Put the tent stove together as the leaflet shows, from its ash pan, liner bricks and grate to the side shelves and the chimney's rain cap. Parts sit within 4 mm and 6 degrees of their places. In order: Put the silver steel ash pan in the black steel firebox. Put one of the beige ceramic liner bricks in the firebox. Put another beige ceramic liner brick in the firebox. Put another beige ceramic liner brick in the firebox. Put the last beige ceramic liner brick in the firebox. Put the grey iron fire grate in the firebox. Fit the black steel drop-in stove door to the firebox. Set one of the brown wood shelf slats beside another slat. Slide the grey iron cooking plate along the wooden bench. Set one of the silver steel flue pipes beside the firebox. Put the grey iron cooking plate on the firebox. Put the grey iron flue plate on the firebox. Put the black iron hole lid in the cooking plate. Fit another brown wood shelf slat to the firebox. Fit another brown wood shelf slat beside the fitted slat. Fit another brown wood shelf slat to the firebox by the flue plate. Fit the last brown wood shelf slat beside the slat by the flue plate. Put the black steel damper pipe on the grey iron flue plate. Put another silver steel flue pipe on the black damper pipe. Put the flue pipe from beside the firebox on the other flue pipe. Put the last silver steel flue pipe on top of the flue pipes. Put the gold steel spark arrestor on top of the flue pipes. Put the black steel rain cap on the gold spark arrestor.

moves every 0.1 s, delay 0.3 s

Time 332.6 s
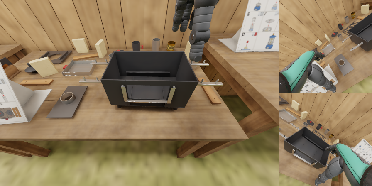C549 R516516298500600500507500600096t515488623i521606624m504606625r487607622l472604602e589509270 L401513298500600499494499400096t515512623i521394624m504394625r487393622l472396602e368527228 E504523

hold
E510500
E535500
E570500
E602499
E619499
E617499
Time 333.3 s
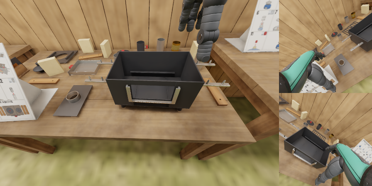C548 R520516297500600500513500599096t515488623i521606624m504606625r487607622l472604602e591509264 L406513303500600499488499401096t515512623i521394624m504394625r487393622l472396602e368527236 E508523

E595500
E560500
hold
hold
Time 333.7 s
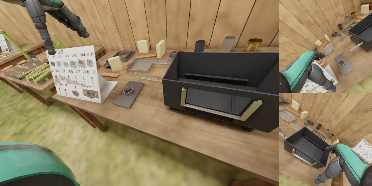C543 R547517280500600500553500585096t515488623i521606624m504606625r487607622l472604602e598509221 L446513334499600499447499415096t515512623i521394624m504394625r487393622l472396602e383528288 E534523

hold
hold
hold
hold
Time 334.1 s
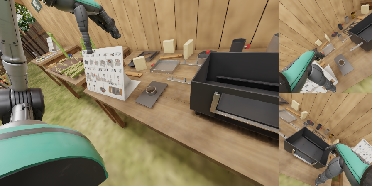C540 R554518272500600500565500576096t515488623i521606624m504606625r487607622l472604602e596510206 L462514340499600500436499424096t515512623i521394624m504394625r487393622l472396602e393528304 E543523

hold
Lr500502501
Li501500500m501500500r500525500l501510505
Li502500500m502500500r501555484l504540505
Li502500500r502559458l507562483
Lr502537446l506551456
Lr501512463l503523457
Lr501501485l500502474
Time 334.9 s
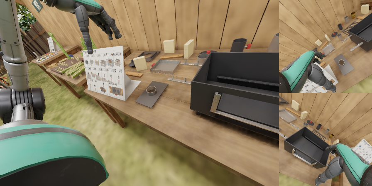C540 R554518272500600500565500576096t515488623i521606624m504606625r487607622l472604602e596510206 L462514340499600500435499424096t515512623i522395624m505394625r488423620l473411609e394528304 E543523

Lr501500496l500500494
Ll501500498
Lr500500499l501500498
hold
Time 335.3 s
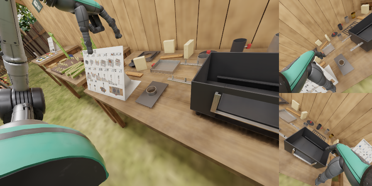C540 R554518272500600500565500576096t515488623i521606624m504606625r487607622l472604602e596510206 L462514340499600500435499424096t515512623i523394624m506394625r490460568l479461563e394528304 E543523

Le503504504
hold
Le506506507
Le508508508
hold
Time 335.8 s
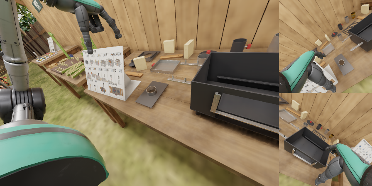C540 R555518272500600500565500576096t515488623i521606624m504606625r487607622l472604602e596510206 L462514340499600499435499424096t515512623i523394624m506394625r490460566l479461560e394529305 E543523

hold
hold
L499499499
hold
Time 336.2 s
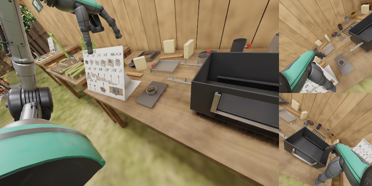C540 R555518272500600500565500576096t515488623i521606624m504606625r487607622l472604602e596510206 L462514340499600500435499424096t515512623i523394624m506394625r490460566l479461560e397531307 E543523

hold
L507508509t500495501i500509501m500506500
L514516519t500489501i500514501m500511500e498499498
L520525529500499500500t500489501i501514500m500512500e498500499
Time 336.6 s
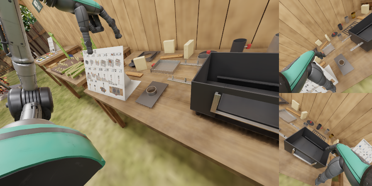C540 R555518272500600500565500576096t515488623i521606624m504606625r487607622l472604602e596510206 L462514340499600500435499424096t515512623i523394624m506394625r490460566l479461560e397532307 E543523

L522528534t500487500i501511500m500512500e504503504
L527533539t500488500i500512500m500512500e515515513
L530534542501499499500t500488500i500513500m500512500e526523520
L532537544t500487500i500512500m500512500e530526520
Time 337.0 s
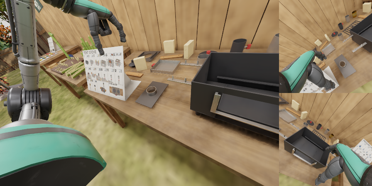C540 R555518272500600500565500576096t515488623i521606624m504606625r487607622l472604602e596510206 L467520347499600499436499423081t515502624i523408625m506404625r490460566l479461560e396531307 E543523

L532538545501499499500t500489500i500512500m500512500
L532538545501499499500t500490500i500505500m500512500
L531538544t500491500i500505500m500507500
L531538544501499500500t500496500i500503500m500505500
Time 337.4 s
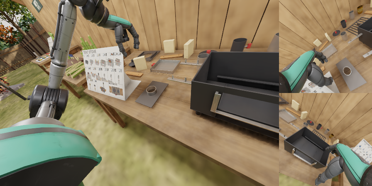C540 R554517272500600500565500576096t515488623i521606624m504606625r487607622l472604602e596510206 L478534363499600499437499423052t515488624i524423625m506419625r490460566l479461560e405538314 E543523

L531538544t500497500i500503500m500503500
L530538544502498499500t500498500
L529539542t501487497i499507498m500506498r500500498l500499498
L525538536t500498500i500501500m500501500r499500500l500499500
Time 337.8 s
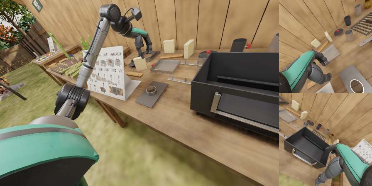C540 R555518272500600500565500576096t515488623i521606624m504606625r487607622l472604602e596510206 L491550381499600498437498422031t515477624i524431625m506430625r490460566l479461560e419547320 E543523

L521536529501499500500i500499500r500500501
L515533522r500500501l500500501
L510528514
L505517507
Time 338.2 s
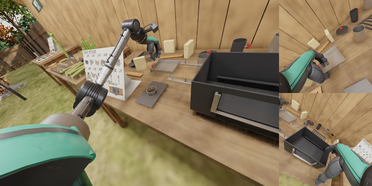C540 R555518272500600500565500576096t515488623i521606624m504606625r487607622l472604602e596510206 L502566398500600499438499421018t516469623i523436624m506435624r490460565l479461559e434551323 E543523

hold
L501500500
hold
L500502500
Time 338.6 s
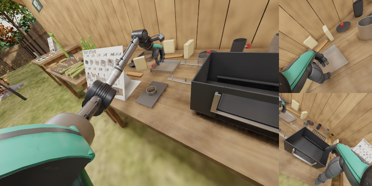C540 R554518272500600500565500576096t515488623i521606624m504606625r487607622l472604602e596510206 L507578404500600499439499421026t515474624i524433625m506433625r490460566l479461560e441553323 E543523

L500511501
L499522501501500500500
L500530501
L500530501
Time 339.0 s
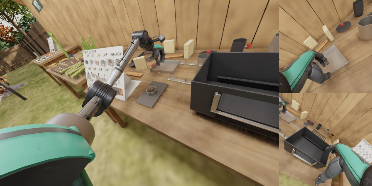C540 R555518272500600500565500576096t515488623i521606624m504606625r487607622l472604602e596510206 L507578404500600500439500421026t515474624i524433625m506433625r490460566l479461560e441553323 E543523

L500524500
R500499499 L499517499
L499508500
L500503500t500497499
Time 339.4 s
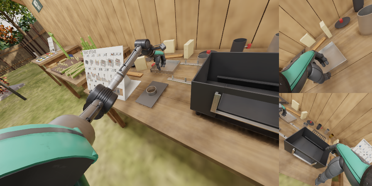C540 R555518272500600500565500576096t515488623i521606624m504606625r487607622l472604602e596510206 L507589405500600500439500421026t515474624i524433625m506433625r490460566l479461560e440557321 E543523

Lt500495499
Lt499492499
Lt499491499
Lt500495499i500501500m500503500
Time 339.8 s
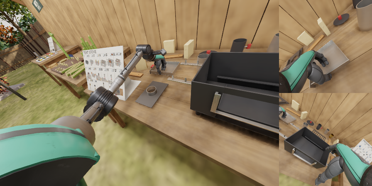C540 R555517272500600500565500576096t515488623i521606624m504606625r487607622l472604602e596510206 L507593405500600500439500421031t515479625i524433625m506433625r490460566l479461560e440559321 E543523

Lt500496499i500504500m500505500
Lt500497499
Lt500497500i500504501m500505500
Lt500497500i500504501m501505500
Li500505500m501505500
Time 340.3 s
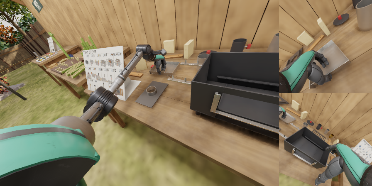C540 R555518272500600500565500576096t515488623i521606624m504606625r487607622l472604602e596510206 L507593404500600500439500421030t515481625i524435625m506437625r490460566l479461560e440559321 E543523

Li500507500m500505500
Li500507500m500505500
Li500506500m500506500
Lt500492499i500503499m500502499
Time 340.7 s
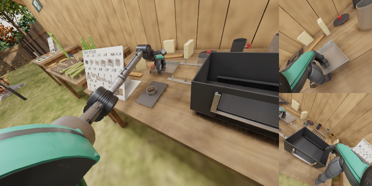C540 R555518272500600500565500576096t515488623i521606624m504606625r487607622l472604602e596510206 L507593405500600501439500421023t515480625i524441626m507443625r490460566l479461560e440559321 E543523

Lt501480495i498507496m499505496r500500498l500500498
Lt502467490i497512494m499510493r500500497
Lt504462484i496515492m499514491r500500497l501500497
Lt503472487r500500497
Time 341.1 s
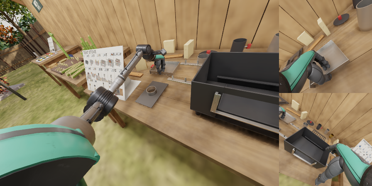C540 R555517272500600500565500576096t515488623i521606624m504606625r487607622l472604602e596510206 L507593405500600501439500421015t516478625i524448625m506448625r490460566l479461560e440559321 E543523

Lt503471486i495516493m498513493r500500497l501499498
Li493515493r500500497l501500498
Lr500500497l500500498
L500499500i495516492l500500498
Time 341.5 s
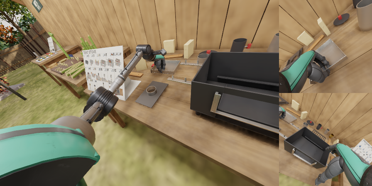C540 R555517272500600500565500576096t515488623i521606624m504606625r487607622l472604602e596510206 L507594405500600501439500421000t517464622i526452623m505453622r490460562l479461557e440559321 E543523

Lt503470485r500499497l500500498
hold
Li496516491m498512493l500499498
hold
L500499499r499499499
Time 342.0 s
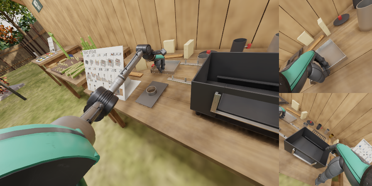C540 R555518272500600500565500576096t515488623i521606624m504606625r487607622l472604602e596510206 L507593405500600501439500421000t516465622i522453624m506453622r490460559l479460554e440559321 E543523

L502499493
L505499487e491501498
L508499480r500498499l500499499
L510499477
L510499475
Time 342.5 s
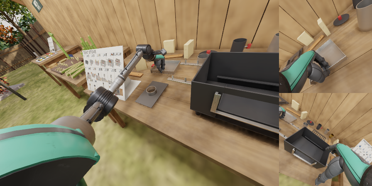C540 R555518272500600500565500576096t515488623i521606624m504606625r487607622l472604602e596510206 L507593404500600501439500421000t516465622i522453624m506453623r490459557l478459552e440559320 E543523

L510499476
L509499479
L507499484
L504499491
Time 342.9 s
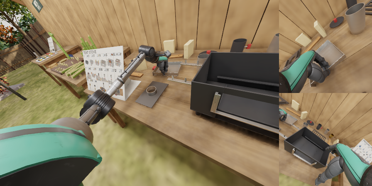C540 R555518272500600500565500576096t515488623i521606624m504606625r487607622l472604602e596510206 L511593395500600501439501421000t517465623i522452624m506454622r490457556l478458551e435561319 E543523

L501499496
hold
hold
Lt502470485i495518490m499510494
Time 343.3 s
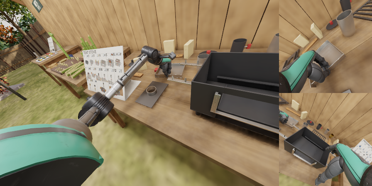C540 R555518272500600500565500576096t515488623i521606624m504606625r487607622l472604602e596510206 L514593389500600501439501421000t517465623i523452624m506455622r490457556l478458551e433563318 E543523

hold
hold
L500498499
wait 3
Lt500484494i497509495m500505497
Lt501500500i500501500m500501500
Lt500501500i500499500m500499500
Lt500501500i501499500m500498500
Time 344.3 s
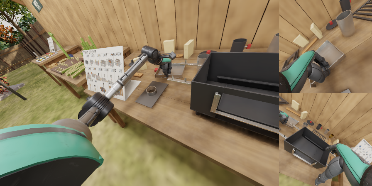C540 R555518272500600500565500576096t515488623i521606624m504606625r487607622l472604602e596510206 L514593389500600501439500421000t517465623i523452624m505455622r490457556l478458551e433562318 E543523

Lt500501499i500498499m500498499
Lt500502500i500497500m500497500
Lt499507500i501486500m500487501r500502504l500501503
Lt498506501i501487501m500486502r500501503
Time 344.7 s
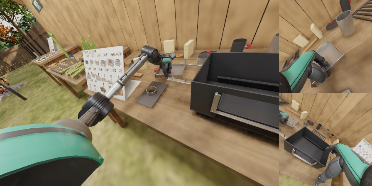C540 R555518272500600500565500576096t515488623i521606624m504606625r487607622l472604602e596510206 L514593389500600501439501421001t517468623i523450625m506453623r490457556l478458551e433562318 E543523

Lt498503501m500488502r500502507l501502506
Lt499499501l501501503
Lt499497501r500500504l500500503
Lr500500502l500500502
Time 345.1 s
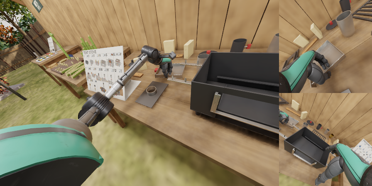C540 R555518272500600500565500576096t515488623i521606624m504606625r487607622l472604602e596510206 L514593389500600501439500421017t516473623i524439625m506442624r490458559l478459553e433562318 E543523

Lt500498500r500500502
Lm500499500
Lr500500502l500500501
E492498
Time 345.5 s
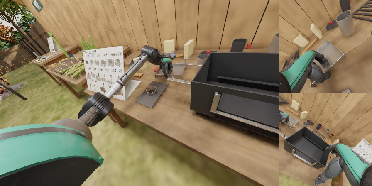C540 R555518272500600500565500576096t515488623i521606624m504606625r487607622l472604602e596510206 L514593389500600501439500421020t515471624i524436625m506436625r490459564l478460558e433562318 E543523

E471492
Ll501501501 E439482
E404472
E375464
E357459
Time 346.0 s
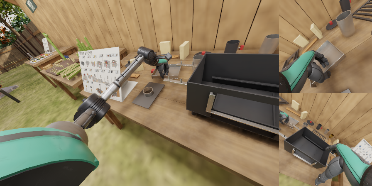C540 R552518275500600500561500579096t515488623i521606624m504606625r487607622l472604602e597510211 L505593389500600501443500418020t515470624i524436625m506436625r490459566l478460559e429562315 E540522

E353458
E364461
E388468
E422478
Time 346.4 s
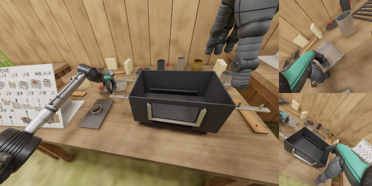C539 R524519294500600500518500598096t515488623i521606624m504606625r487607622l472604602e593512257 L431595374500600501487500401020t515470624i524436625m506436625r490459566l479461560e396564273 E511514

hold
hold
hold
hold
